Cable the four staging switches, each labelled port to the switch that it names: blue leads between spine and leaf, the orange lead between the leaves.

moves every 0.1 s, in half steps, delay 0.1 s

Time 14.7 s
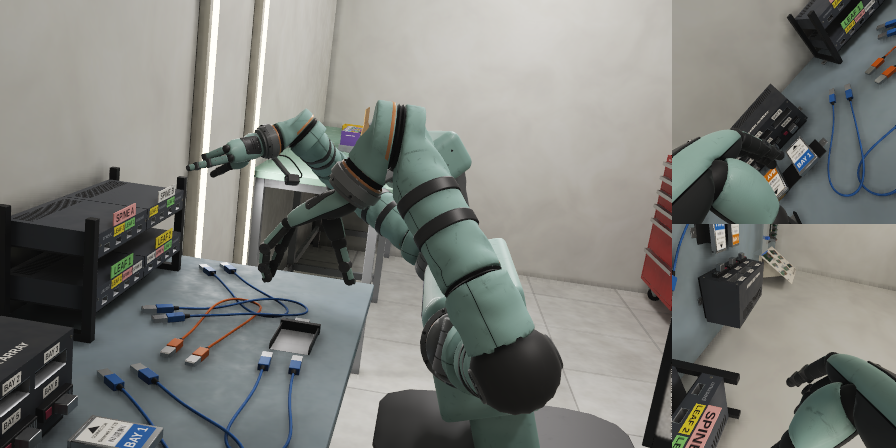C514 R448567587421559514465476409061t513489603i513589604m505537563e516576663 L499572469507600499599493486081t513510603i518411604m503410605e555577427

R546560544493524440500e500512509
R545548537496518450500e501510507
R541538531498514460500e500510504
R535526526501512468500e499506502
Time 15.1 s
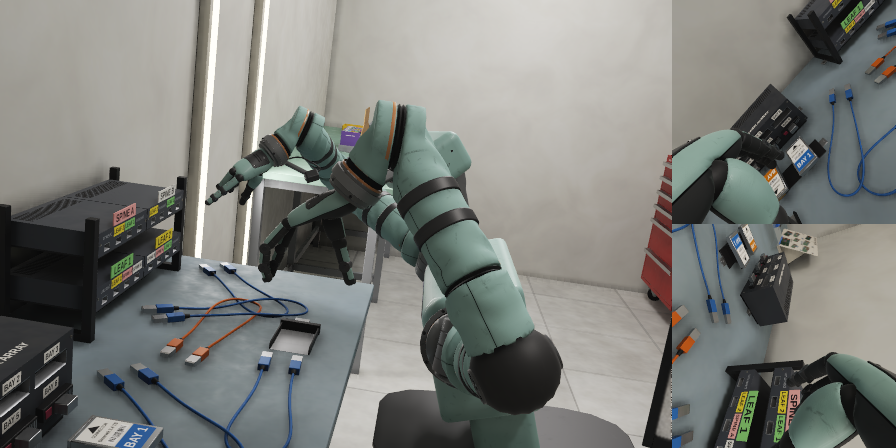C514 R457580596451585520445488417061t513489603i513589604m505537563e517578665 L499572469507600499599493486081t513510603i518411604m503410605e555578427

R527516518501510477500e497508501
R519510512502506486500
R510504507
R506498502499500497500
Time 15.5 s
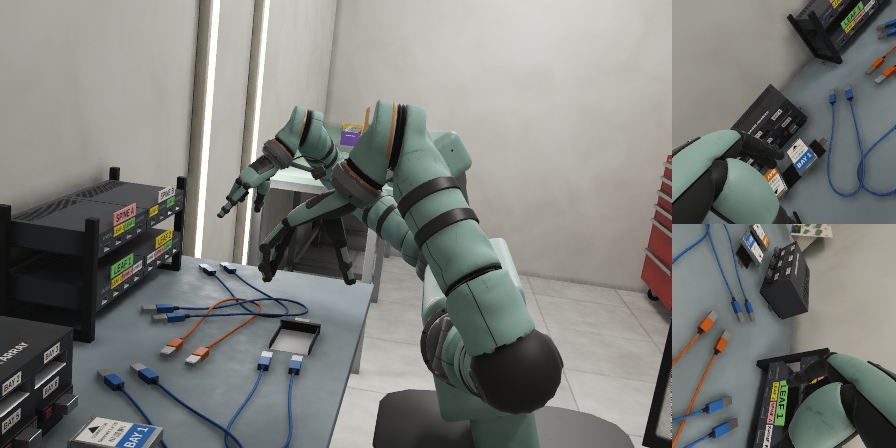C514 R464585600469592524438500421061t513489603i513589604m505537563e518580666 L499572469507600499599493486081t513510603i518411604m503410605e555577427

hold
hold
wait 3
R504494502
hold
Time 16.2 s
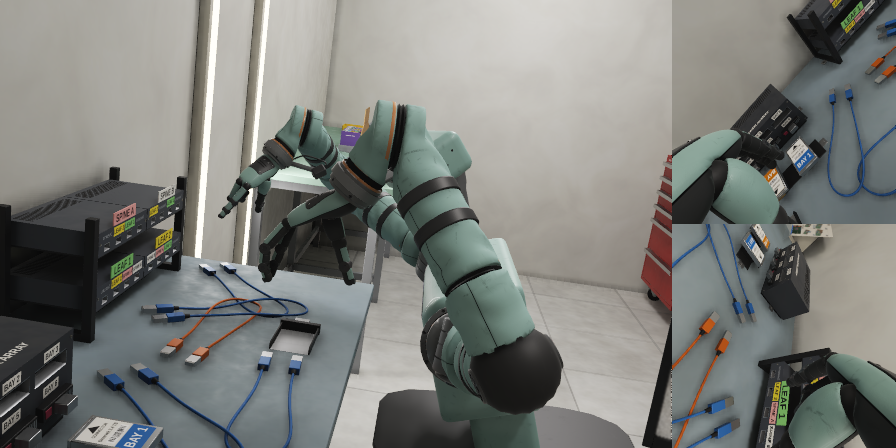C514 R464585600470593523438500421061t513489603i513589604m505537563e518579666 L499572469507600499599492486081t513510603i518411604m503410605e555577427

hold
hold
R491510505503490503500t500504501i499496501 L492498509495508502500t500496501i500504501m500504500
R477522507506480507500t500510501i499491501 L480502515488516503500t500490501i500510501m500510500e456504505
R466532509505474509500t500511501i500489501 L469504521482522507500t500489501i500512501m500512500e445508507
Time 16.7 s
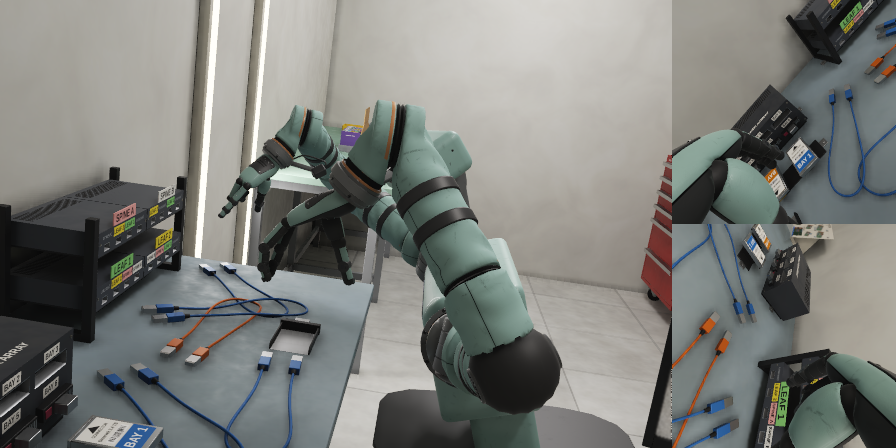C514 R463586600468592523441500420060t513490603i513588604m505537563e518581667 L498572469507600497598493483081t513510603i518412605m503411605e554577427

R458536510506468511500t500513500i500487500 L464504523478526510500t500487500i500512500m500512500e450504509
R458538510506466511500t500512500i500488500 L464504523478526510500t500489500i500511500m500512500e458500510
R461538509505466513500t500512500i500489500 L465504524480528511500t500488500i500511500m500512500e467498510
R461538509503464512500t500516499i501484499m500500499 L467504525481528514500t500485499i500510499m500506499
